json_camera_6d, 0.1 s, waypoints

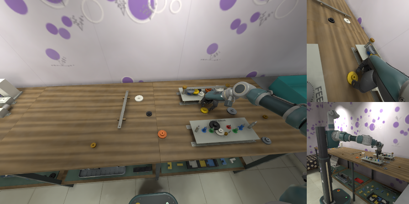R 327 31 705, -1 67 74, -70 -54 48, 16, tips 15 25 125, 15 68 125, 7 43 75, -10 40 66, -22 39 60. Base. Camera 591, 0 -67 -74
{"arm": {"position": [0.327, 0.031, 0.705], "rotation": [-0.717, 0.512, -0.473, -0.697, -0.537, 0.475], "gripper": 0.016, "thumb": [0.015, 0.025, 0.125], "index": [0.015, 0.068, 0.125], "middle": [0.007, 0.043, 0.075], "ring": [-0.010, 0.040, 0.066], "little": [-0.022, 0.039, 0.060]}, "base": [0.000, 0.000, 0.000]}

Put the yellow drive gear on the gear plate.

{"arm": {"position": [0.327, 0.029, 0.708], "rotation": [-0.723, 0.510, -0.465, -0.690, -0.542, 0.479], "gripper": 0.016, "thumb": [0.015, 0.025, 0.125], "index": [0.015, 0.068, 0.125], "middle": [0.007, 0.043, 0.075], "ring": [-0.010, 0.040, 0.066], "little": [-0.021, 0.039, 0.059]}, "base": [0.000, 0.000, 0.000]}
